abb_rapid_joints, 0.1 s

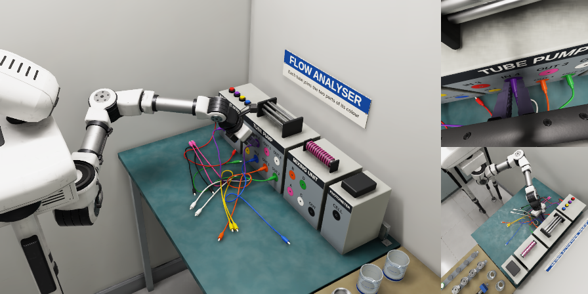R joints -63 107 88 101 100 60 -46, 871 94 137, 62 1 -78, 1 -100 -1, 10. Torso joints 572. Base. Camera 149 -954 1028, 40 71 -58, 87 -49 0
MoveAbsJ [-62.8,107.4,88.3,101.0,99.7,59.6,-46.3], vmax, fine, tool0;
g_MoveTo 10.3;
Set_torso [572.5];
Set_base [0.0,0.0,0.0];

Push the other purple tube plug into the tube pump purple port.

MoveAbsJ [-62.9,107.5,88.2,101.2,99.6,59.7,-46.3], vmax, fine, tool0;
g_MoveTo 23.3;
